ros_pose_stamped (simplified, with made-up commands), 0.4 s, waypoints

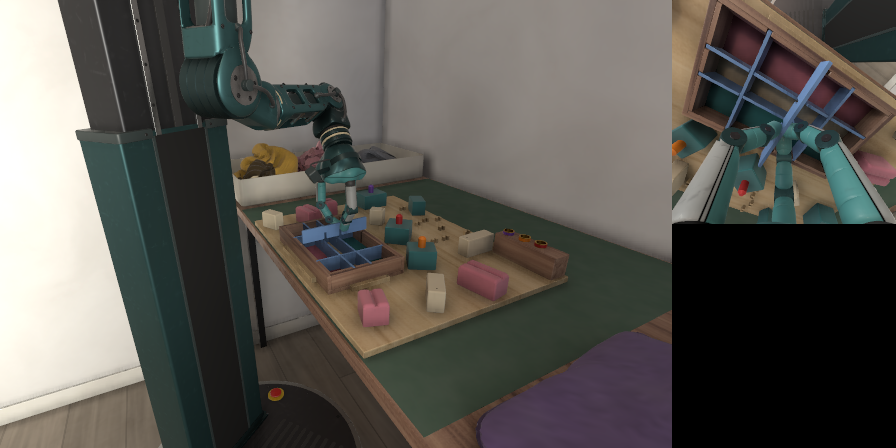R 155 176 83, 1 -2 -100, -82 58 -2, 0, tips 0 -11 152, 5 3 151, -6 3 151. Base. Camera 488 -470 374, -44 82 -37, 89 46 -2
pose: {position: {x: 0.1550, y: 0.1763, z: 0.0835}, orientation: {x: -0.459, y: 0.888, z: -0.011, w: 0.001}}
gripper: {position: 0.0000}
thumb: {thumb_x: 0.0000, thumb_y: -0.0113, thumb_z: 0.1524}
index: {index_x: 0.0055, index_y: 0.0032, index_z: 0.1514}
middle: {middle_x: -0.0056, middle_y: 0.0033, middle_z: 0.1512}
base: {forward: 0.0000, left: 0.0000, turn_left: 0.000}

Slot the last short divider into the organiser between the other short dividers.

pose: {position: {x: 0.1436, y: 0.1864, z: 0.0802}, orientation: {x: -0.459, y: 0.888, z: -0.025, w: 0.002}}
gripper: {position: 0.0220}
thumb: {thumb_x: -0.0010, thumb_y: 0.0137, thumb_z: 0.1374}
index: {index_x: -0.0185, index_y: -0.0128, index_z: 0.1321}
middle: {middle_x: 0.0193, middle_y: -0.0114, middle_z: 0.1297}
base: {forward: -0.0002, left: 0.0000, turn_left: 0.000}
